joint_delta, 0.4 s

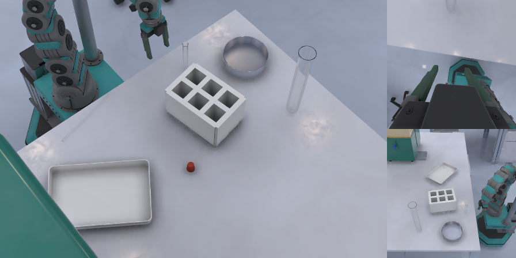R joints -47 -4 -4 24 2 30 42, 281 245 753, 13 1 -99, 7 -100 0, 68. Torso joints 182. Camera 1335 -492 2391, -38 33 -86, 64 77 1

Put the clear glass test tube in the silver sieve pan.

R423480501496404490492490
